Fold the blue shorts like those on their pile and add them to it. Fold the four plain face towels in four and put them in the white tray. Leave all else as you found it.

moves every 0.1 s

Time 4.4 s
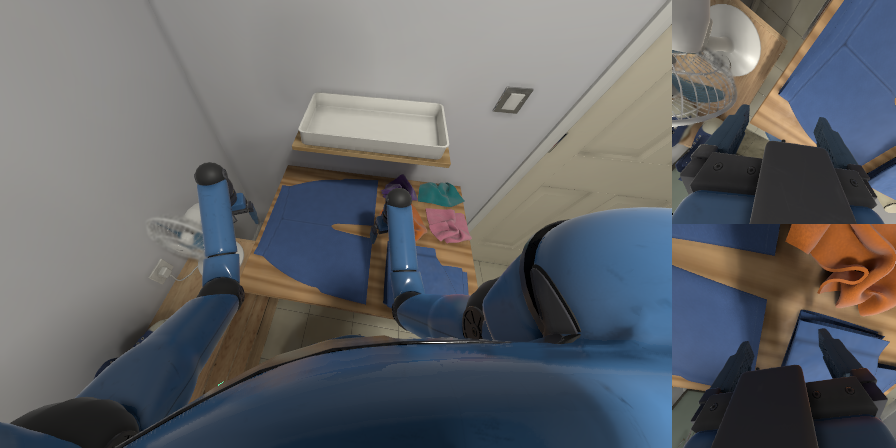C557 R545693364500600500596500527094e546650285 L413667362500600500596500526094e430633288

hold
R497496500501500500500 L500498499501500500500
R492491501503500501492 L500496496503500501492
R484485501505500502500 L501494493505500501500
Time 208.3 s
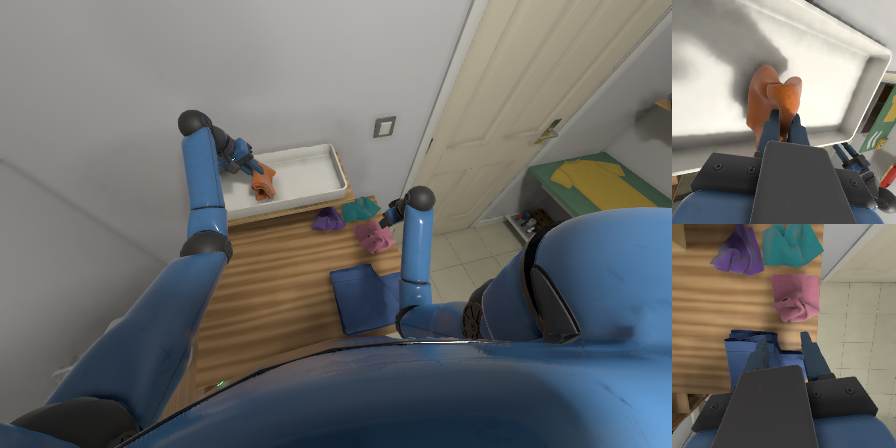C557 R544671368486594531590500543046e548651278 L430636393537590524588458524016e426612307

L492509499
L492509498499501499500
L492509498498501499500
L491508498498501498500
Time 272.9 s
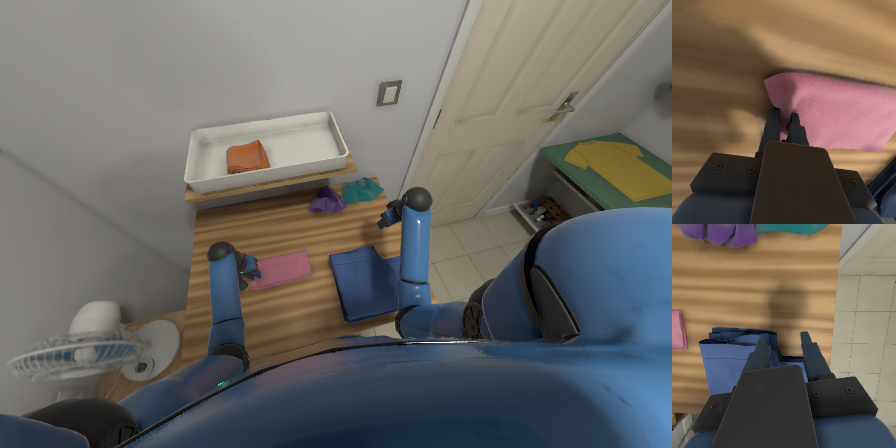C557 R543673369485594531590500543047e548651278 L418715331517598505595482526014e435650254

L502502500499500500494
hold
L501502500500500500494
hold
hold
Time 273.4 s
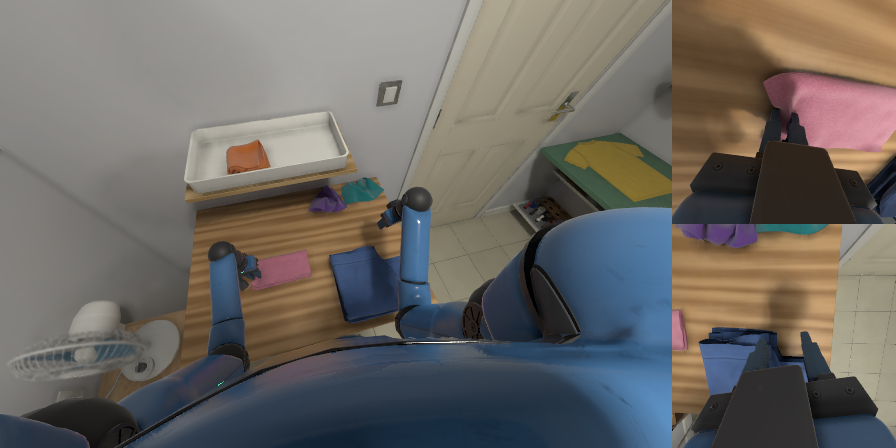C557 R543673369485594531590500543047e548651278 L418715331517598505595482526013e435650254

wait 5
L501501500
L501498500499500501500
L500495500
L500493500500500501500
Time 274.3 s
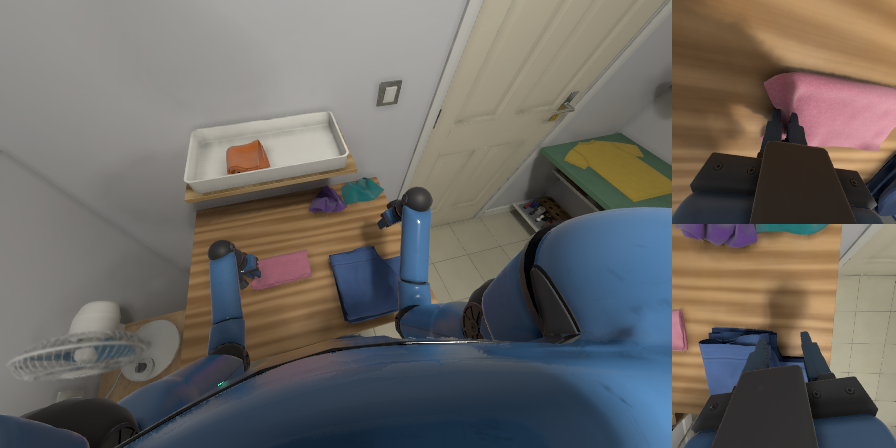C557 R543673369485594531590500543047e548651278 L418713331516599504595483527011e435650254

L501491500500500501500
L502490500499500501496
L502488500499500502500
L503487501500500502500
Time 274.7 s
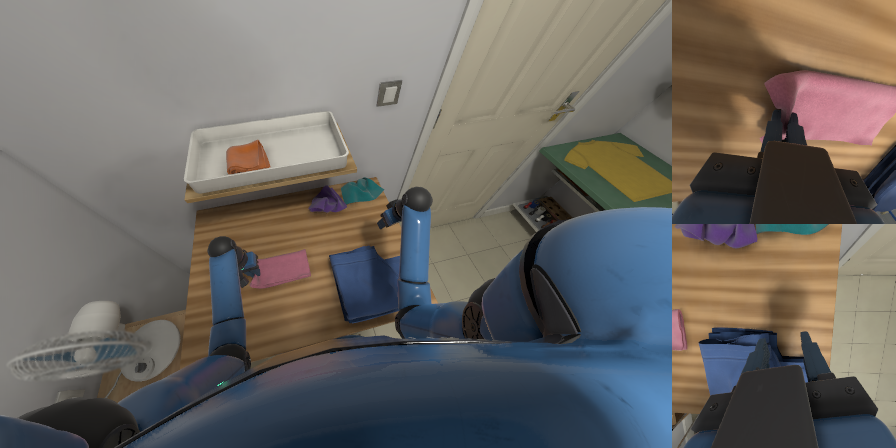C557 R543673369485594531590500543047e548651278 L419709332513599504595486527010e436650254

L504487501500500503500
L505486501500500505500
L508485502500500506492
L510485502500500507500
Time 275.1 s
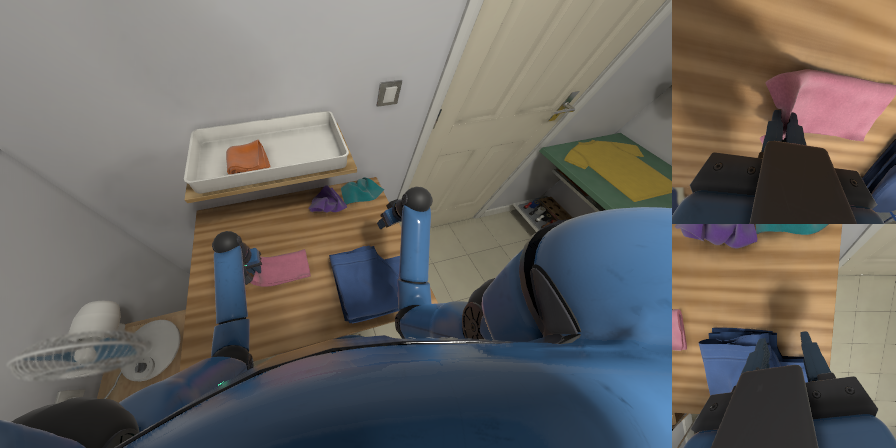C557 R543673369485594531590500543047e548651278 L422702332506600504596493527009e438650253

L511486503500500507500
L512488503500500507500
L513491504500500507500
L513494503500500507500
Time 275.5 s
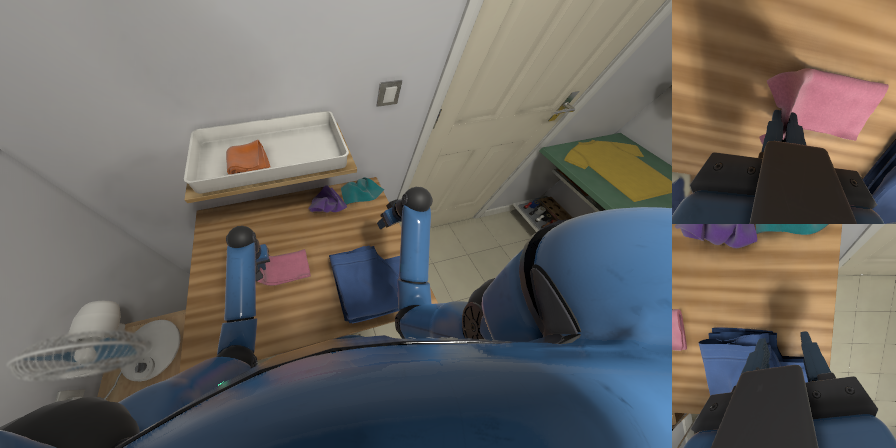C557 R543673369485594531590500543047e548651278 L428698334495600504596504527009e440650253

L513496504500500507500
L513497504499500507500
L514497503499500507500
L514498503500501507500
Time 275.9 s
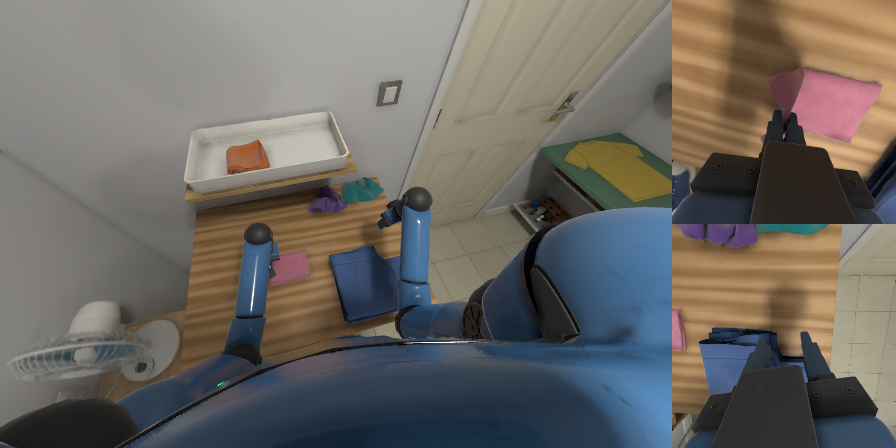C557 R543673369485594531590500543047e548651278 L434696335484599503595515527009e443650255

L514498504500501507500
L514498504500500507500
L513498503500500507500
L513499503499500507500
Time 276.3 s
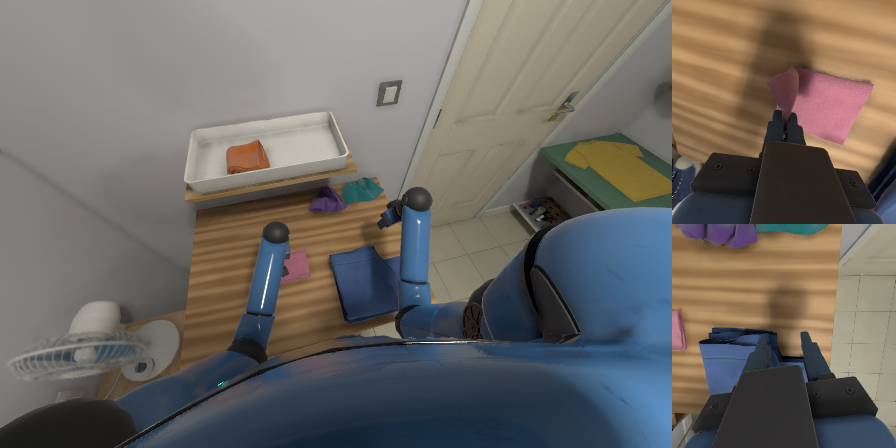C557 R543673369485594531590500543047e548651278 L439696337473596503593525526009e445649257

L512500503499500507500
L511500503499500507500
L510501503498500506500
L510503503498500506500
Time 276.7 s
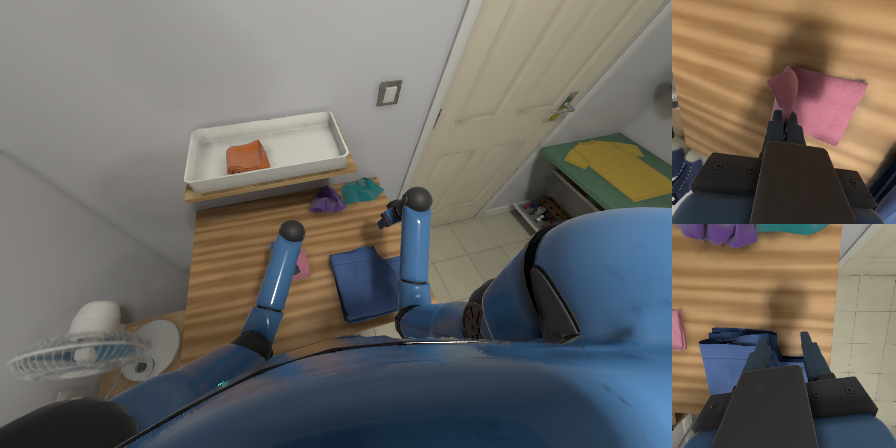C557 R543673369485594531590500543047e548651278 L444696339464593500590535525008e448648260

L510504503498500507500
L510504502498500507500
L509505502498500507500
L509505502498501507500
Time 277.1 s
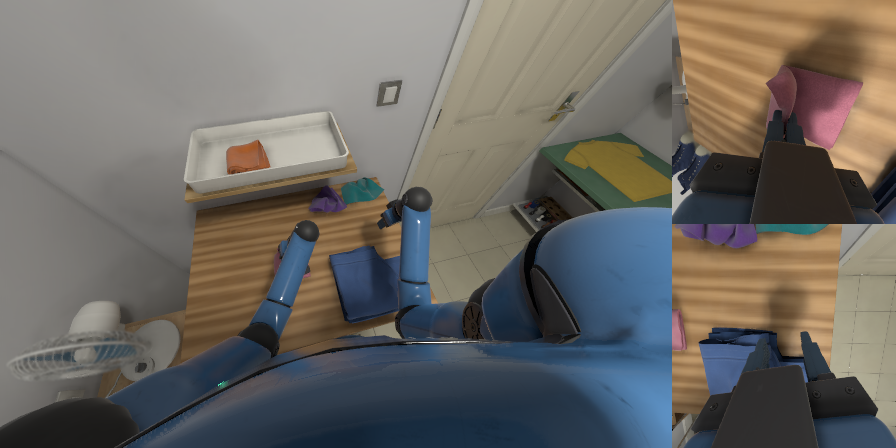C557 R543673369485594531590500543047e548651278 L448699340454589497586546524008e452647264

L509506502498501507500
L509506503499500507500
L509506502498500507500
L509505502498500507500
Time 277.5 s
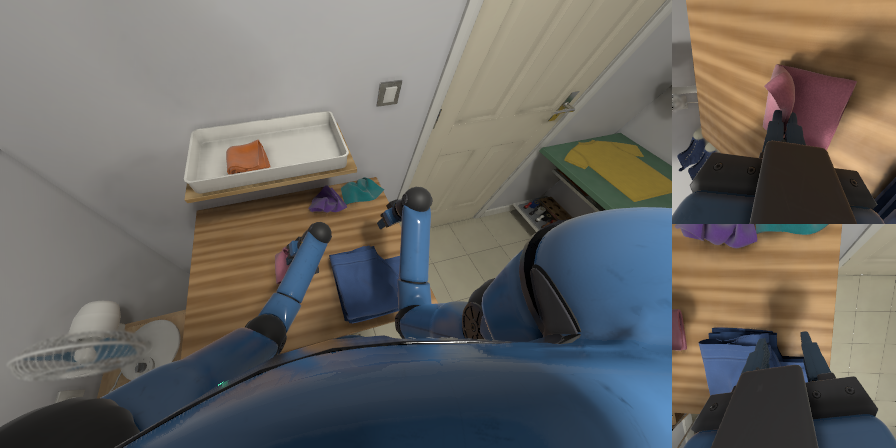C557 R543673369485594531590500543047e548651278 L452701341444583495580555522008e456644269

L510506502498499506500
L509507502497499506500
L509507503497499506500
L508507502497499506500
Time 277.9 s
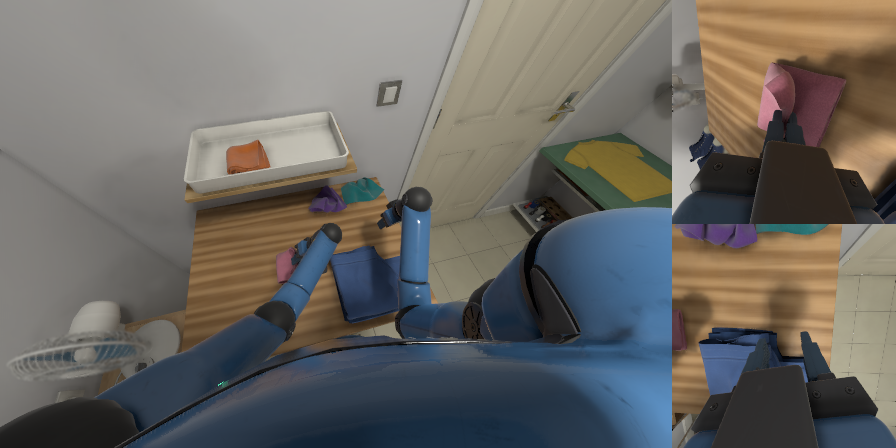C557 R543673369485594531590500543047e548651278 L456705342437577491574563521008e461640276

L508506502498499505500
L507506502498499504500
L506506502498500504500
L505505501498500504500
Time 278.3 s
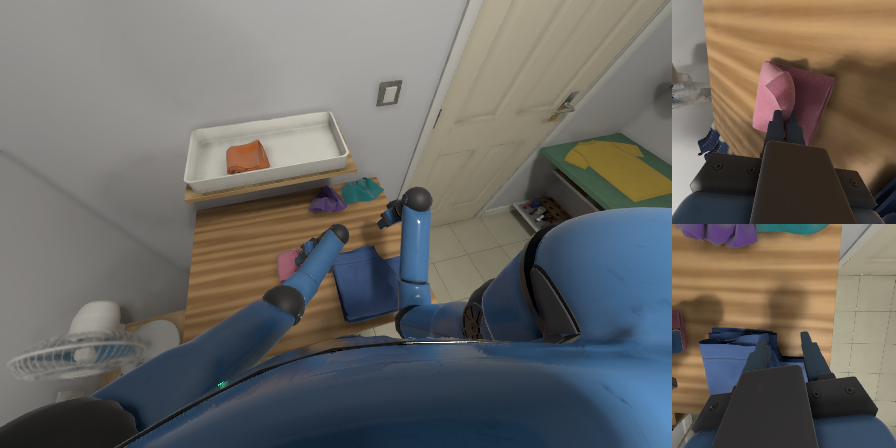C557 R543673369485594531590500543047e548651278 L459708343432572488570569519008e467633284

L504504501499499503500
L504503501499499502500
L503503500499500502500
L502502500499500502500
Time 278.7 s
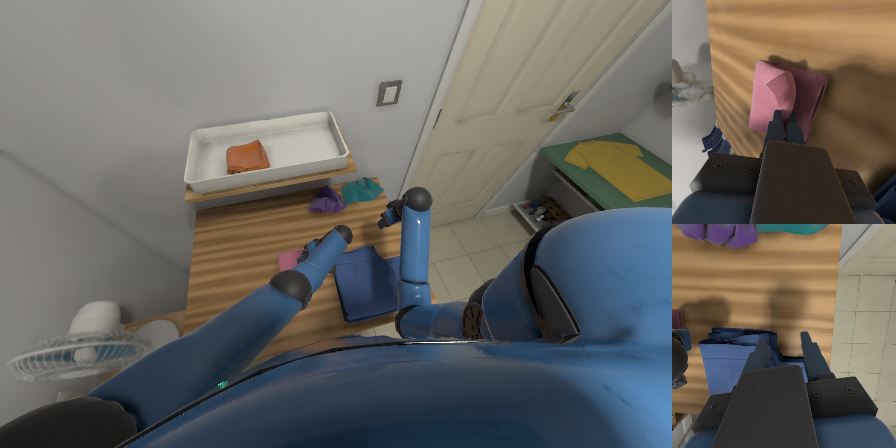C557 R543673369485594531590500543047e548651278 L461709343429569486567572519008e471626290

hold
hold
hold
hold
L500498499500500500510
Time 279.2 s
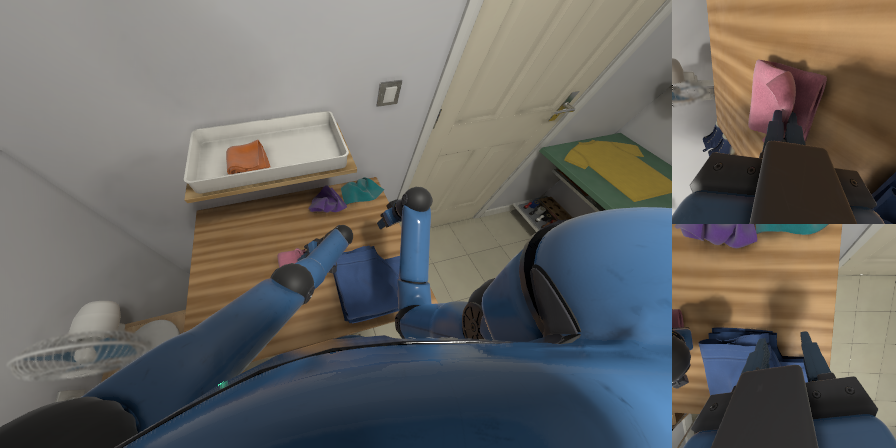C557 R543673369485594531590500543047e548651278 L461709343429569486567572519008e473623293

L500497499500500500520
L500497500
L500497500
L500497500
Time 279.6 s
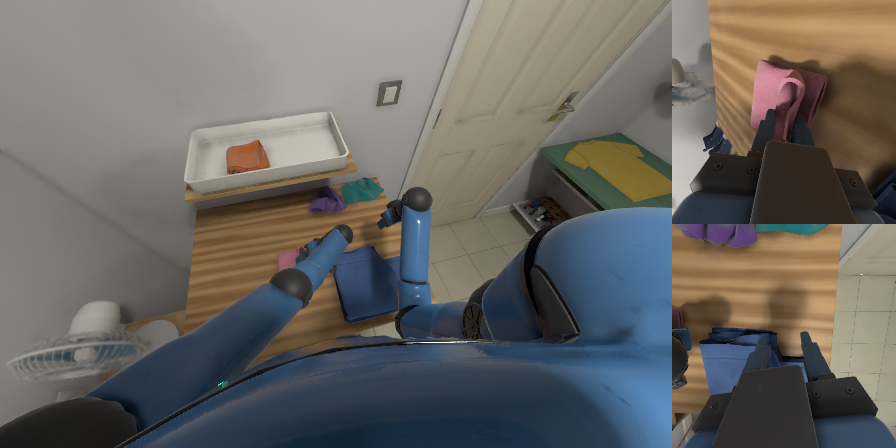C557 R543673369485594531590500543047e548651278 L461708343429569486567572519028e472626291

hold
L502498500
L505496501
L509493502
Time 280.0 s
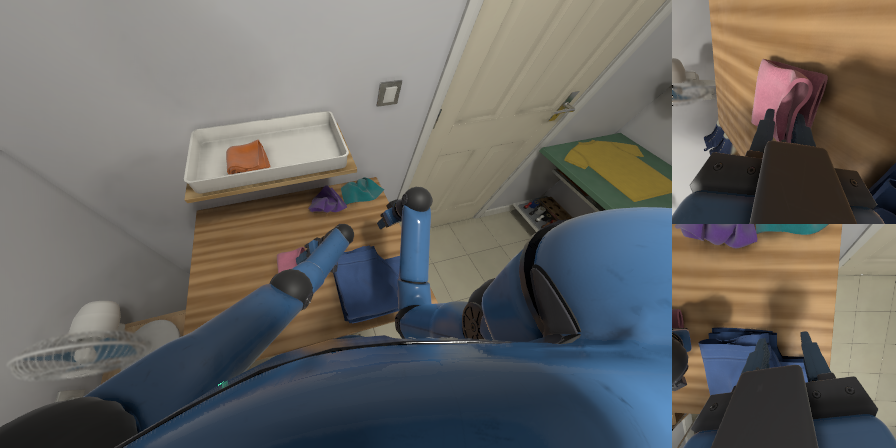C557 R543673369485594531590500543047e548651278 L462707343429569486567572519028e472626291

L511490502500500500504
L509488501
L507488501500500500511
L504489501502501496500
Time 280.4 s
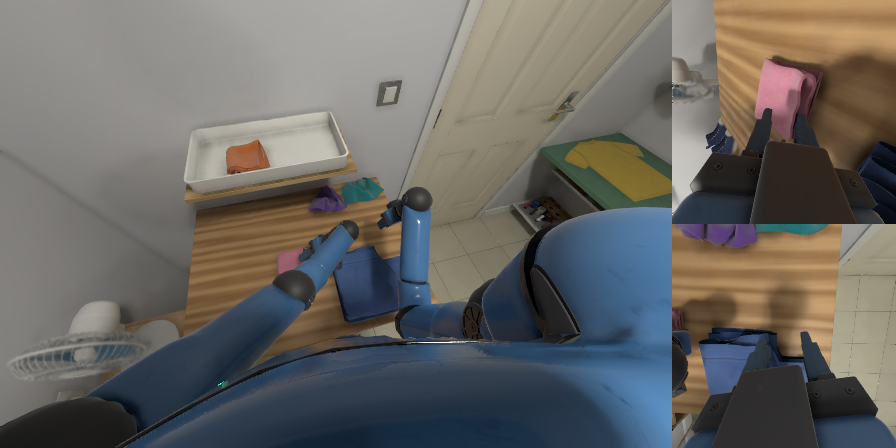C557 R543673369485594531590500543047e547651278 L466703344429569486567572519034e473626290

L502488501504502492500
L500488500505502490508
L499488501507502488500
L499488501507502487504
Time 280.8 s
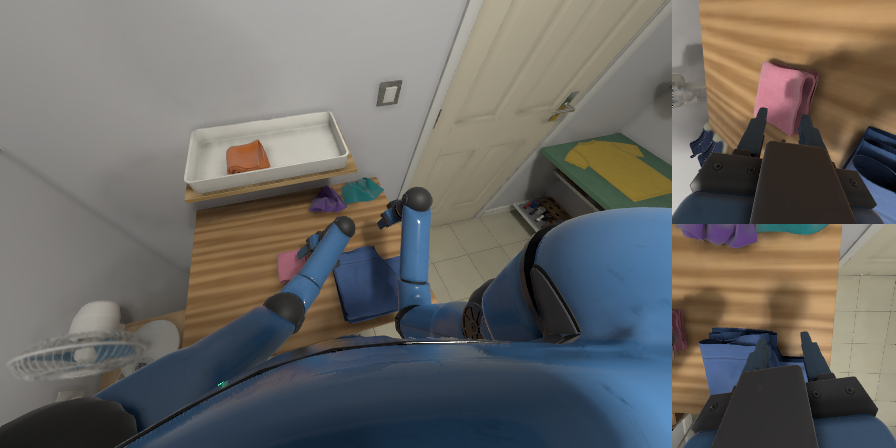C557 R543673369485594531590500543047e548651278 L467697345440580494578559522047e466637278

L500493500506502486500
L499499500504501486504
L497503500502499486500
L496505501502499487504
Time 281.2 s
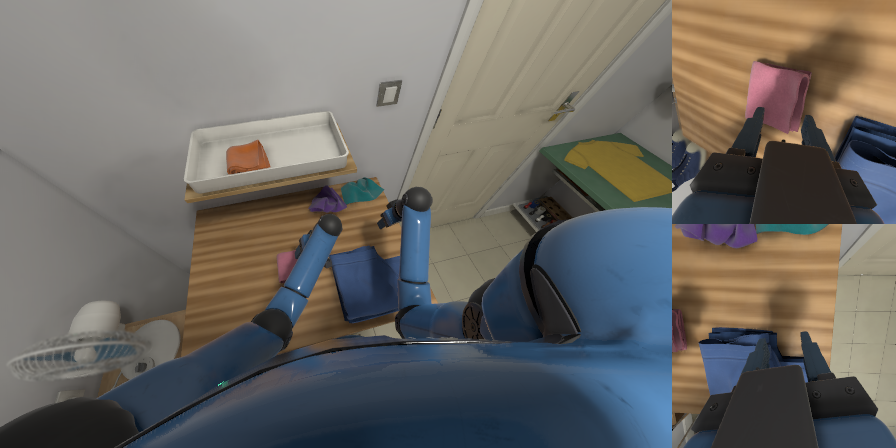C557 R543673369485594531590500543047e548651278 L466696345459591500588540524055e459643271

L495508500502499488500
L495509500501499488500
L496508500501499491500
L497506500501500494500
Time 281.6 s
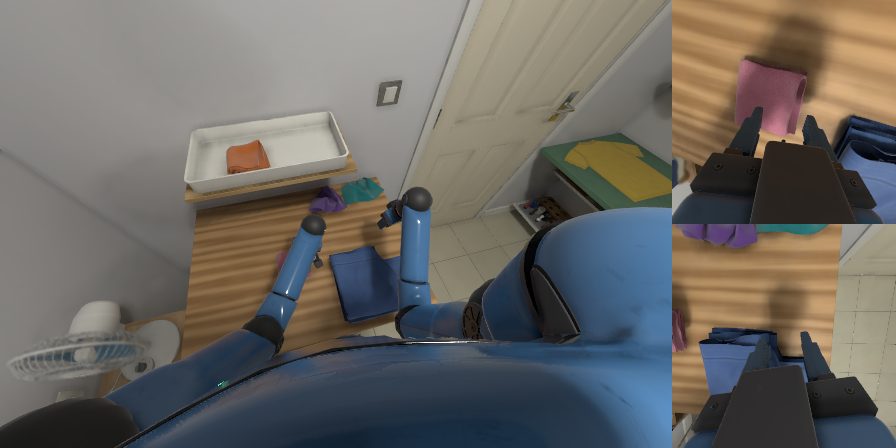C557 R543673369485594531590500543047e548651278 L464699345475597502593524526059e454645268

L498504499
hold
hold
L500503500500500499503
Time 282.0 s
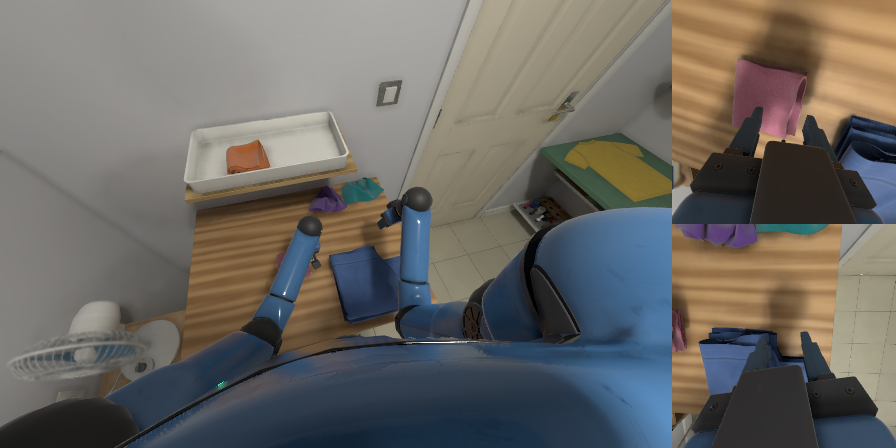C557 R543673369485594531590500543047e548651278 L464701345477597503594521526059e453645267

L500508500499499499500
L499512500498499498500
L499514500498500497505
L498515499498500498500
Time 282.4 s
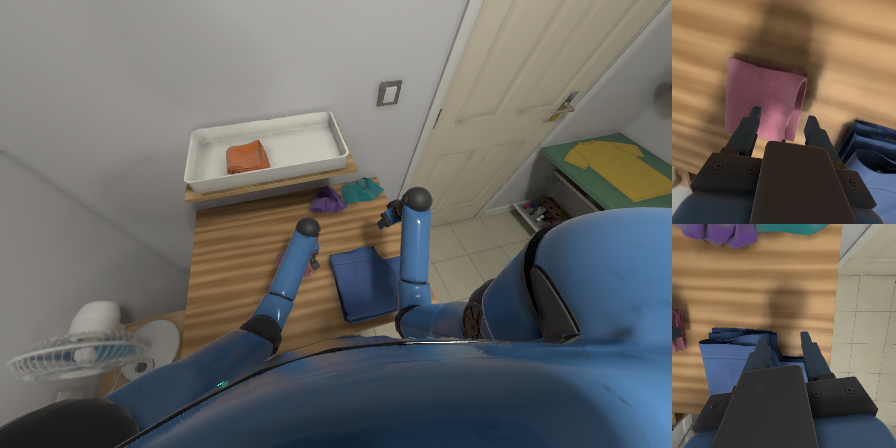C557 R543673369485594531590500543047e548651278 L463706345480598500595519526064e453645268

L498515499498499498500
L499515500498499497500
L499514500498500497500
L499512499498500498500
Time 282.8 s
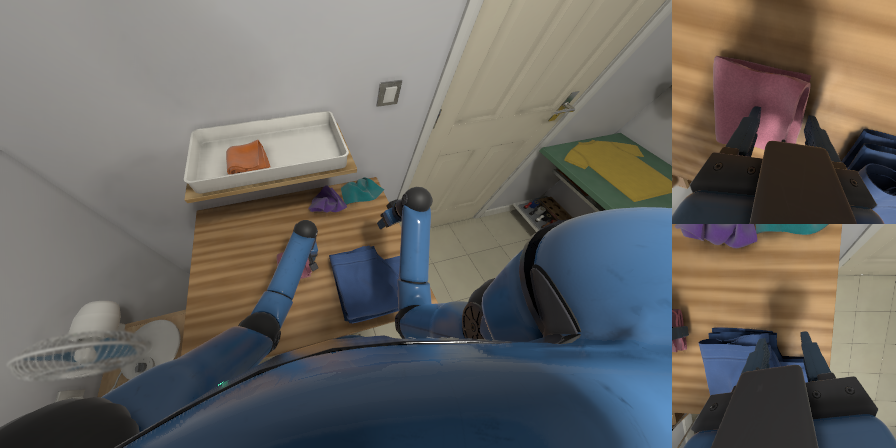C557 R543673369485594531590500543047e548651278 L463713345484599496595516526064e452644270

L500509499499500499503
hold
hold
hold
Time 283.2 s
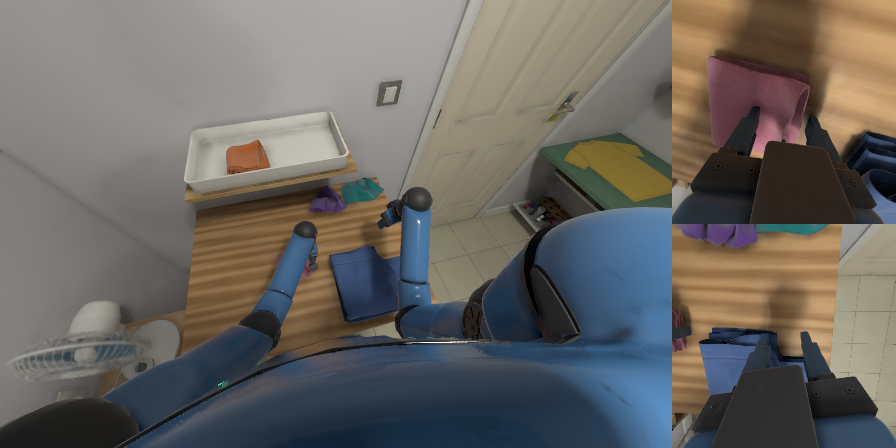C557 R543673369485594531590500543047e548651278 L463714345484599496595516526066e452644271

L499502500
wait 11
L499501499500500500494
L498501499
L496501498499500501492
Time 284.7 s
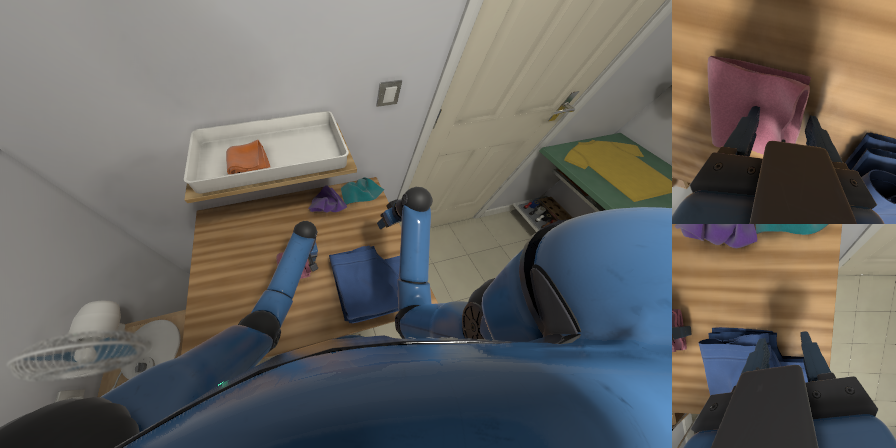C557 R543673369485594531590500543047e548651278 L462714345484599496595516526067e452644271

L496501498
L497501499500500502492
L497501499500500502491
L497501498499500502492
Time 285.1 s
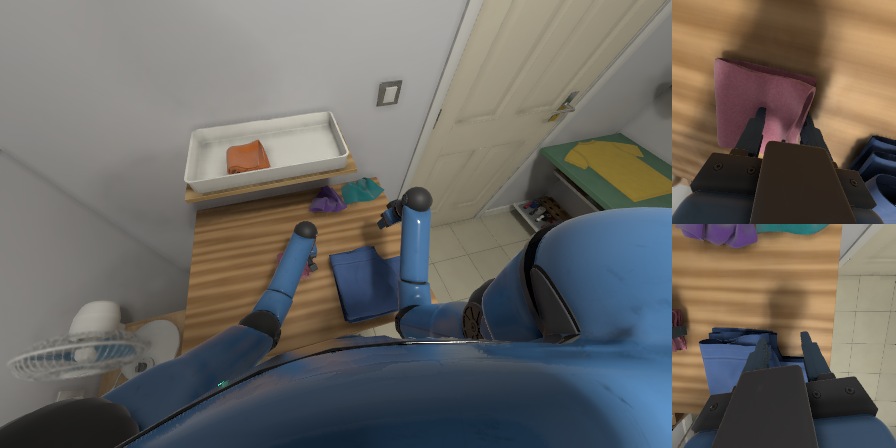C557 R543673369485594531590500543047e548651278 L461714345481598495595519526050e453644271

L496501498499500502500
L496502499499500502492
L496502498499500503500
L497501498499500503494
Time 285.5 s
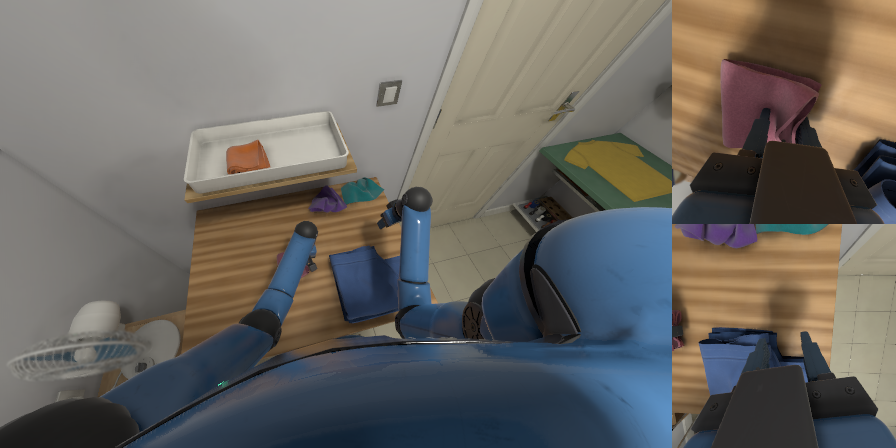C557 R543673369485594531590500543047e548651278 L460714344478597494594523526039e453643272

L497502498499500504500
L497502499499500504494
L496502499499500504500
L497501499499500504493
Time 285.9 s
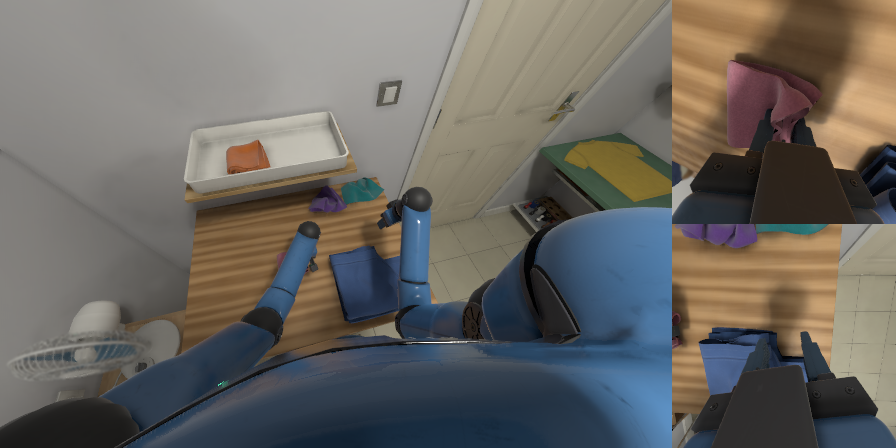C557 R543673369485594531590500543047e547651278 L458714344472596492592529526028e454643273

L496501498499500504500
L497501498499500502492
hold
hold
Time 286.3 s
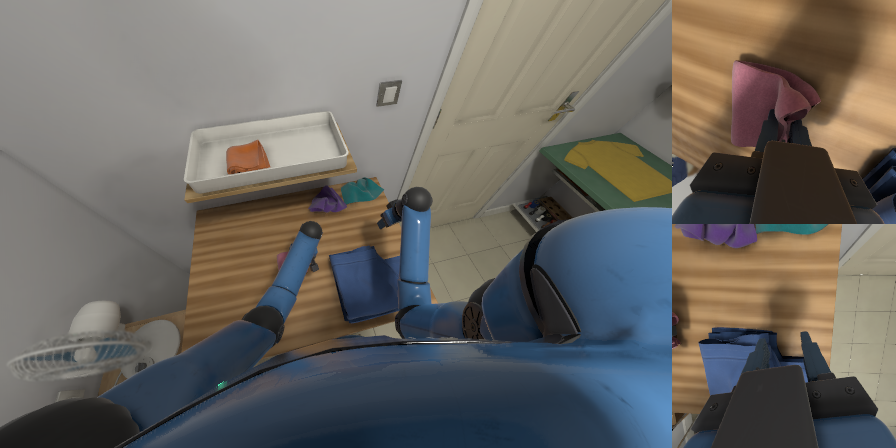C557 R543673369485594531590500543047e547651278 L457714344469594491591533525020e454642274

hold
L499502499500500500492
hold
L499503499
hold
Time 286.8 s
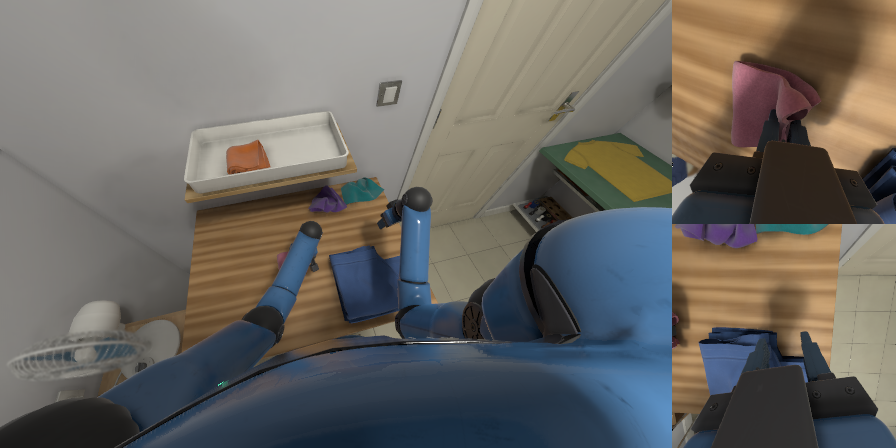C557 R543673369485594531590500543047e548651278 L457714344469595491591533525017e454642274

L499502499500500500492
hold
hold
hold
L499503499499500500493
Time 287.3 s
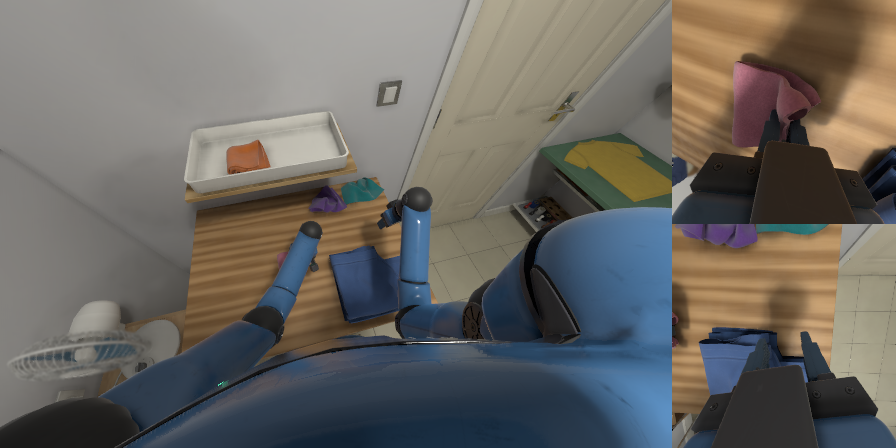C557 R543673369485594531590500543047e548651278 L457714344468594491591533526015e454642274

L500502499
L500502499500500500500
hold
hold
hold
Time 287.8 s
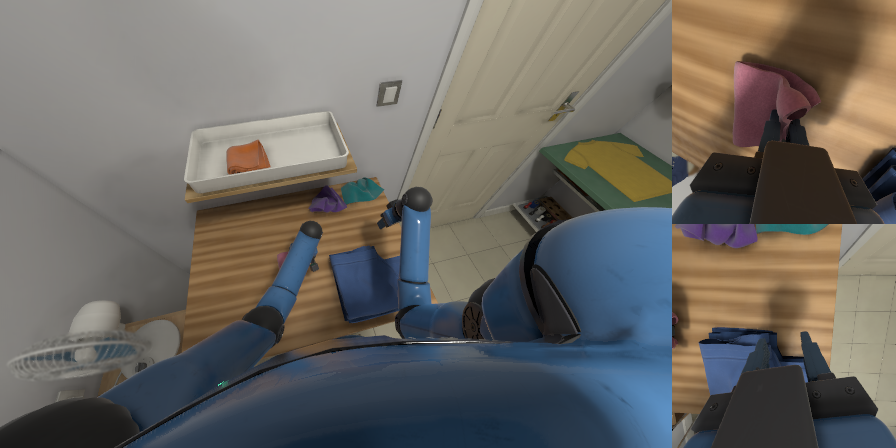C557 R543673369485594531590500543047e548651278 L457713344468594491591533526015e454642274

R500498500 L500501500
R500493500e500493499 L500496500e500493500
R500486501e500485499 L500488499e500485500
R500480500e500480500 L500481499e500480499
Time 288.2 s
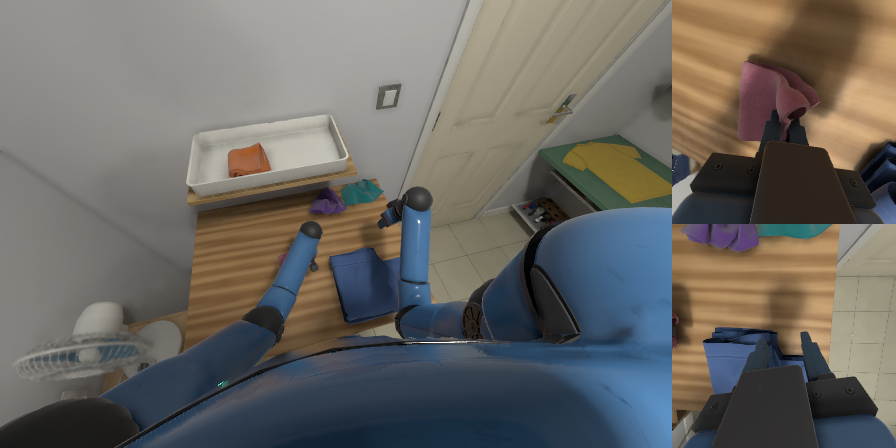C557 R543673369485594531590500543047e548652278 L457714343468594491591533525014e454643273

R500475499e500479501 L500475499e500480499
R500473499e500479502 L500473499e500480499
R500477500e500479501 L500477500e500480500
R500481500e500480499 L500480500e500479501
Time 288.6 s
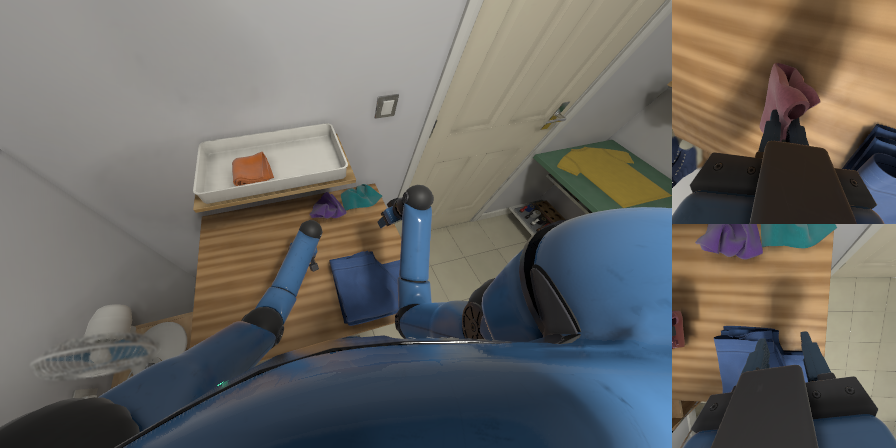C557 R543671369485594531590500543047e548652279 L457712343468594491591533525014e454644273

R500480500e500480499 L500479500e500479501
R500480500e500480499 L500480500e500479500
R500480500e500480499 L500481500e500479501
R500479500e500480500 L500479500e500479501
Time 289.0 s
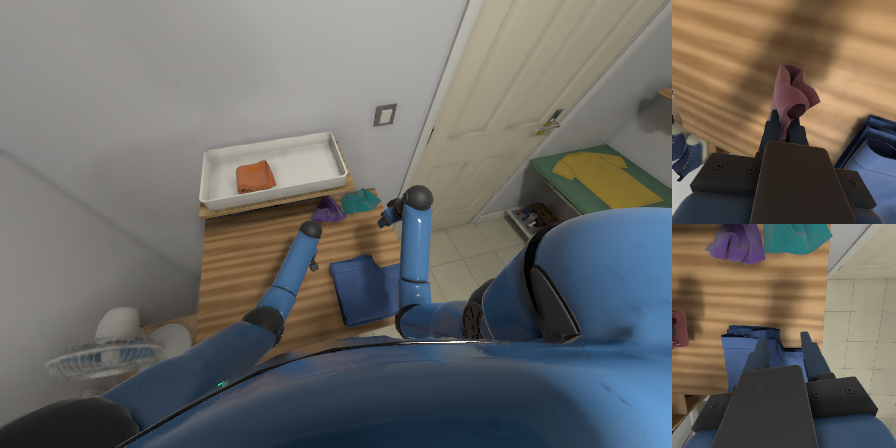C557 R543672369485594531590500543047e548652279 L457713343468594491591533525014e454644273

R500479500e500480500 L500479500e500480500
R500483500e500481498 L500483500e500480501
R500490500e500484496 L500490500e500482501
L500496500
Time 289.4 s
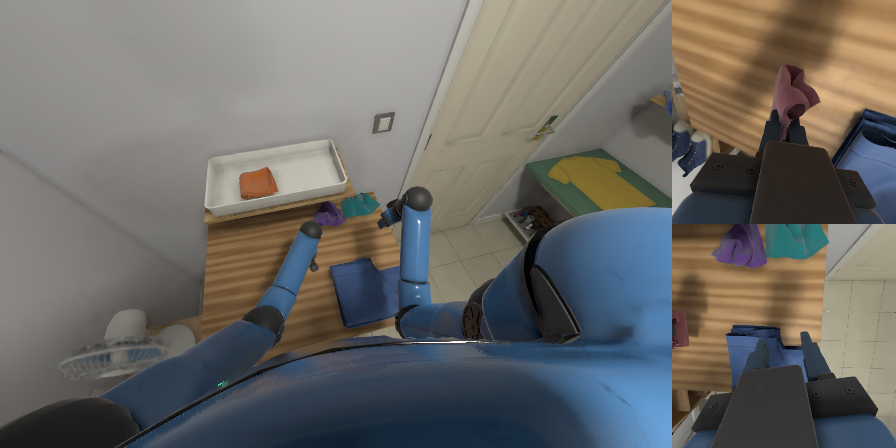C557 R543673369485594531590500543047e548652278 L457714343468594491591533525014e454643274

hold
hold
hold
hold
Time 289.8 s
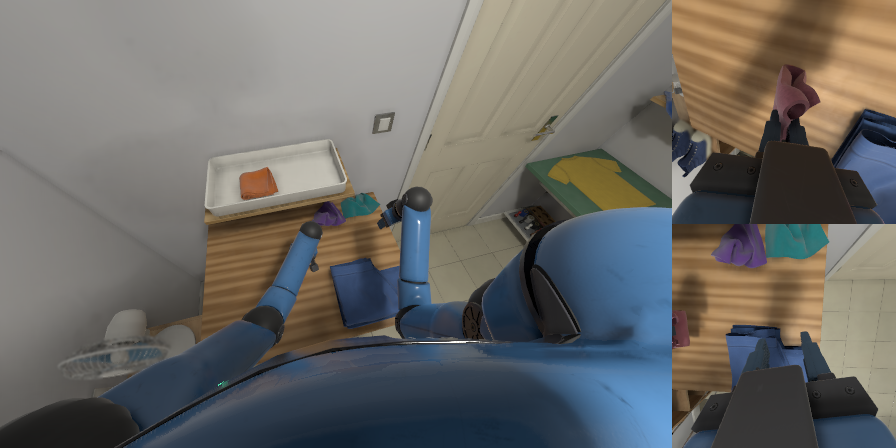C557 R543673369485594531590500543047e548651278 L457714343468594491591533525014e454642273

B501499500
B505490500
R500500500 B512477501
L502500502 B518466502
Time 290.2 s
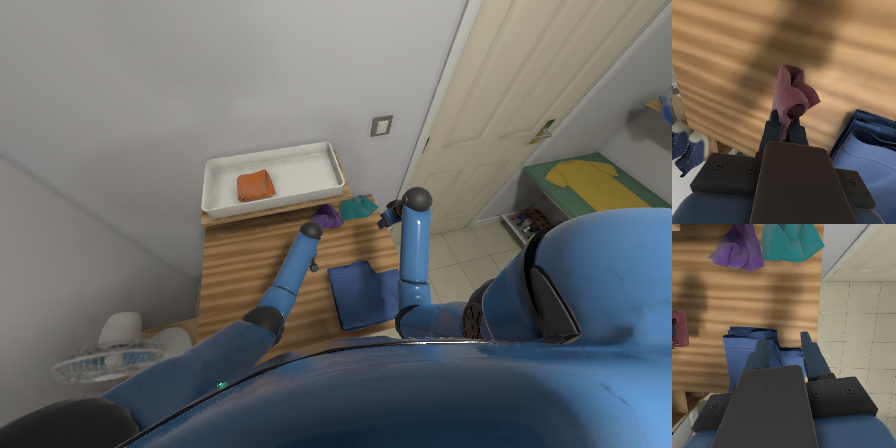C556 R544672370486594531590499543047e549651279 L459714345469595492591532526014e455643275

B520463501
B518467501
B511479501
hold
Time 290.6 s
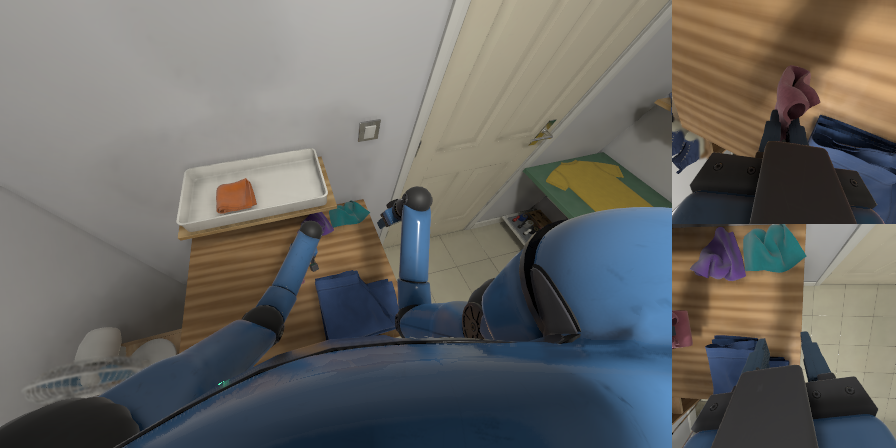C557 R542675367484594530590501543047e544651274 L455714341467594490591534525014e450642270

hold
hold
hold
hold
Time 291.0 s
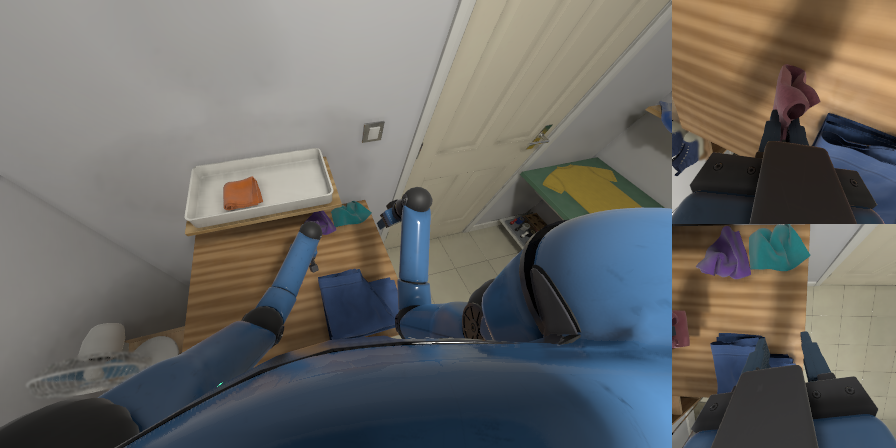C556 R544672370486594531590499543047e550651280 L458714344469595492591532526014e457643276

hold
hold
hold
hold
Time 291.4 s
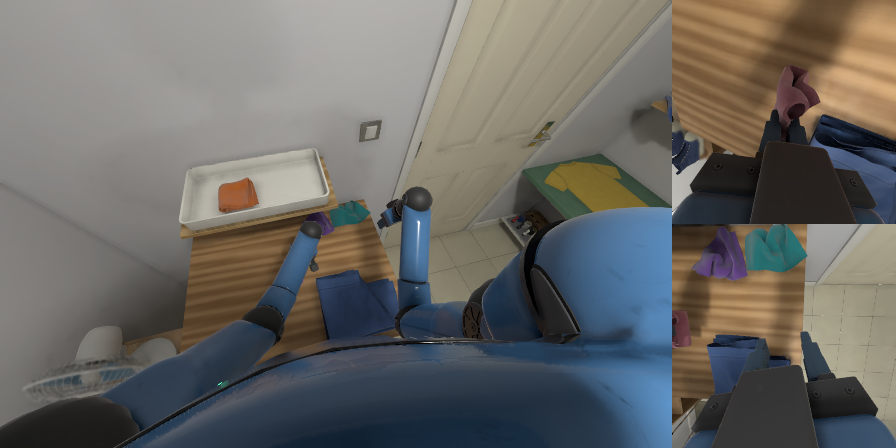C557 R543674368485594530590500543047e547651277 L457714343468594491591533525014e453642273

hold
B500500500
hold
hold
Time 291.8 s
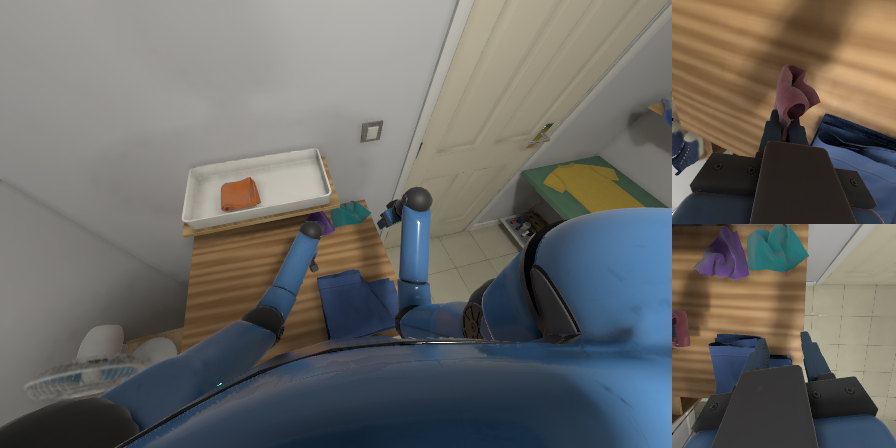C557 R543673369485594531590500543047e548651278 L457714343468594491591533525014e455642274

hold
hold
hold
hold
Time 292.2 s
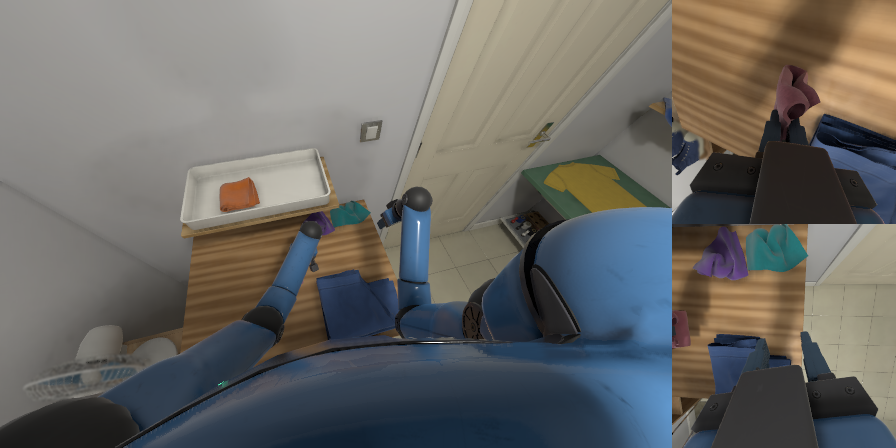C557 R543673369485594531590500543047e548651278 L457714343468594491591533525014e454642274

hold
L501495500501500500500
L502490501502500500500
L502486500503501499500
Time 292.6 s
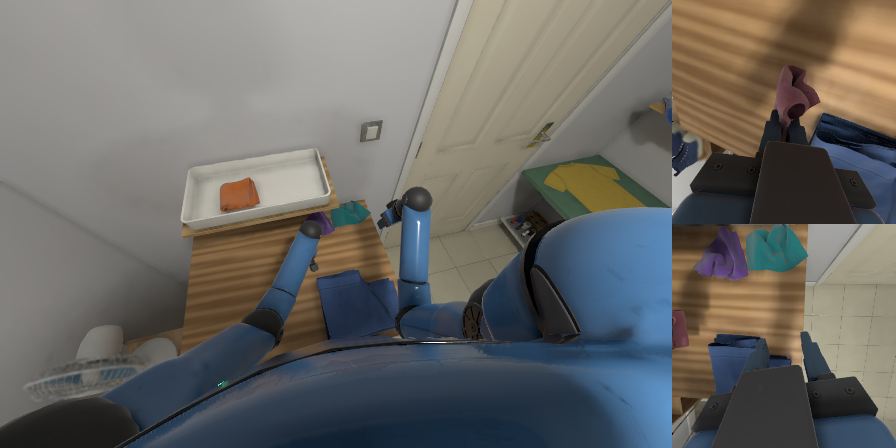C557 R543673369485594531590500543047e547651278 L458711343469595493591532526014e454643272

L502483499504501499500
L502479499506500498500
L503474500507500498500
L504470501507501498500
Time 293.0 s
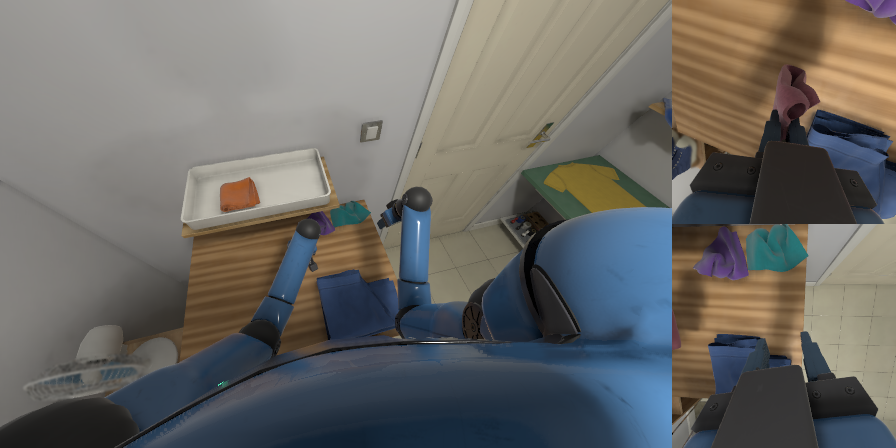C557 R543673369485594531590500543047e548651278 L459701344472596503592527528014e453646267

L504467501508501498500
L505464502509501497500
L505461503510502497500
L505459503511502497500
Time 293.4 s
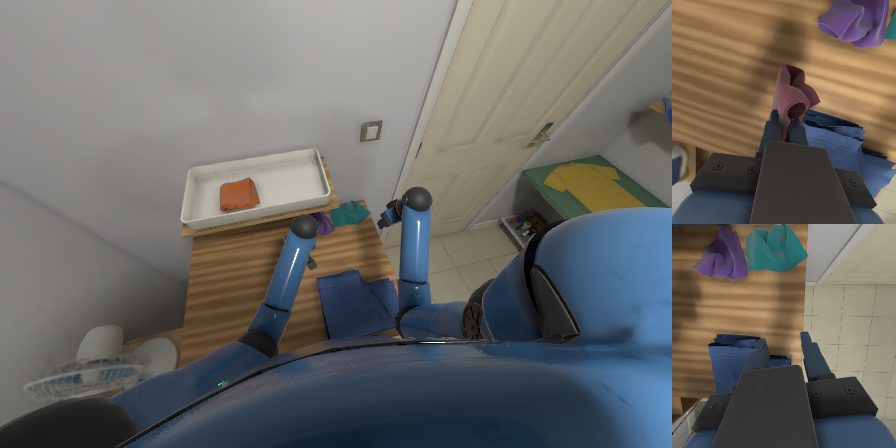C557 R543673369485594531590500543047e548651278 L461684344476595517594519529014e452648261

L505460503511501497500
L505460503510501497500
L506460504510501497500
L507459505510502496500
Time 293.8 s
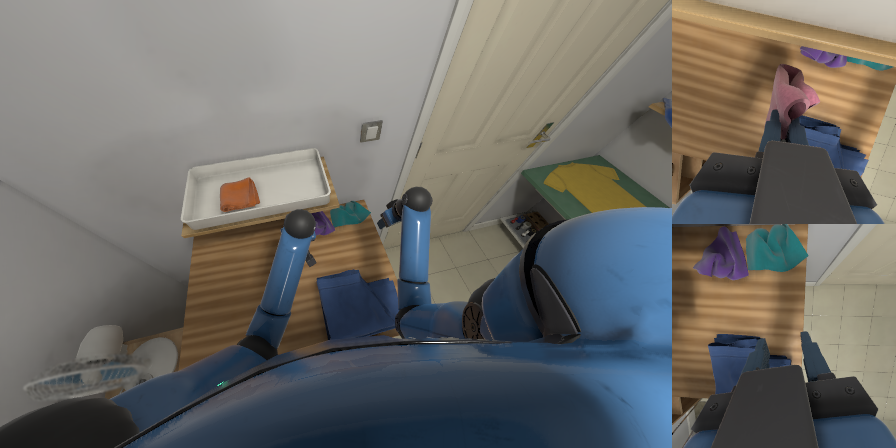C557 R543673369485594531590500543047e548651278 L464666346481592533595509529014e452648259

L506458506510503496500
L506456508511503495500
L506454509511503494500
L505453511511503494492
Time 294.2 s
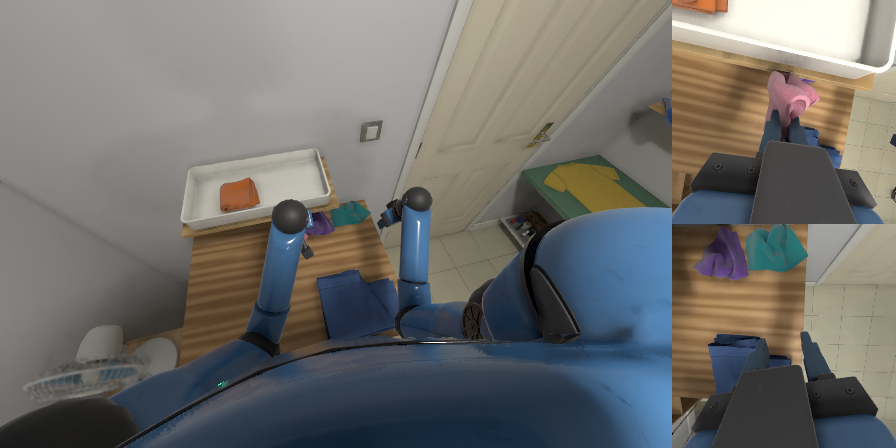C557 R543673369485594531590500543047e548651278 L466646350490587548597497525013e453647263

L506454514511504494500
L506458516511504495500
L505462517510503495500
L505469518509503493495
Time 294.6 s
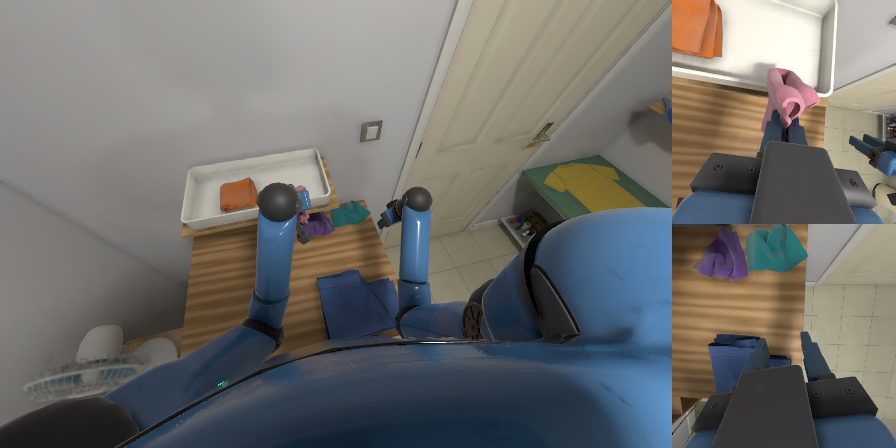C557 R543673369485594531590500543047e548651278 L468629357499579562597486519012e454644270

L506476519506504492500
L505483524500504491495
L504486531495504489500
L503489537492504488500
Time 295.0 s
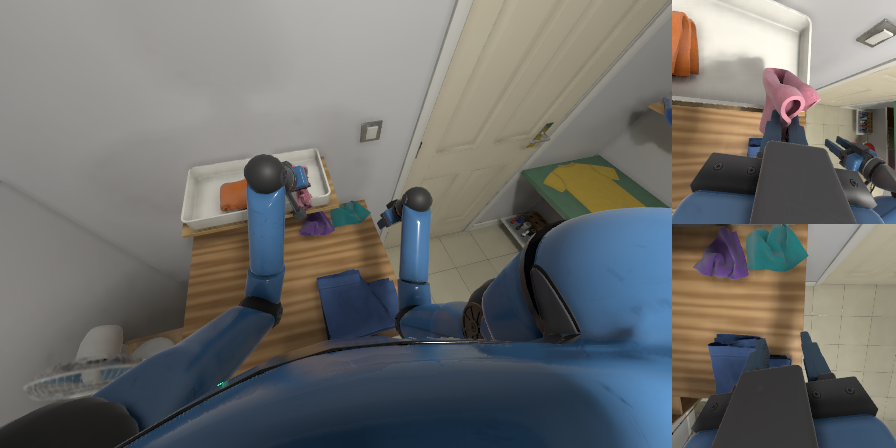C557 R543673369485594531590500543047e548651278 L471621369514579560595472514012e453638282

L501491540491504488500
L500494538492504488500
L499497534492503488500
L498501529491503488500
